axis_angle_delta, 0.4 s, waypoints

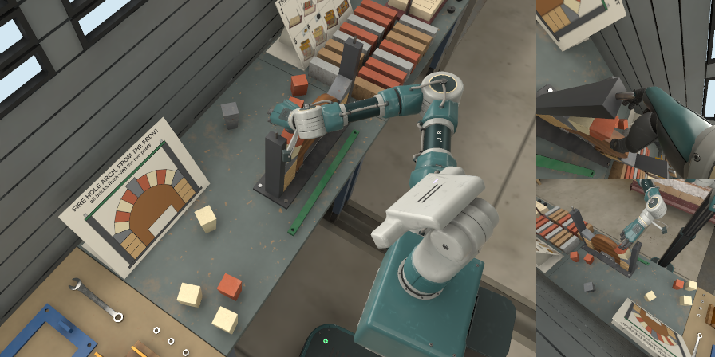R 480 -419 301, -6 -47 -88, 99 -14 0, 70, tips 16 4 125, 24 89 125, 6 89 126, -10 40 66, -21 39 59. Base. Camera 185 344 1369, 22 -46 -86, -90 -43 1

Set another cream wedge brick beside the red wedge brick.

position: 0.9 5.9 6.8; rotation: 0.90 -0.08 0.44 3.7; gripper: 7.0; thumb: 0.0 -0.1 0.0; index: 0.0 0.1 0.0; middle: 0.0 0.0 0.0; little: 0.0 0.0 0.0
base: 0.0 0.0 0.0
